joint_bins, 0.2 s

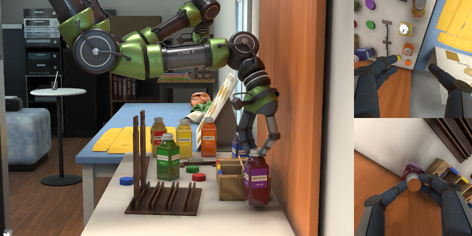R joints -10 22 73 -31 -77 -119, 635 -175 149, -4 5 -100, -66 75 7, 20, tips 0 -18 144, 12 19 147, -12 19 146. L joints 17 17 103 -43 -109 -115, 513 423 282, 0 0 -100, -17 98 0, 60, tips 0 39 146, 12 -38 147, -12 -38 147. Torso joints 771. Base. Camera 475 -1487 425, -2 99 -15, 100 2 0

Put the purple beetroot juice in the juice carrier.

125 129 141 124 108 136 10 128 128 128 128 128 128 128 128 128 128 128 128 128 128 128 122 128 128 128 128 128 128 128 128 128 128 128 128 128
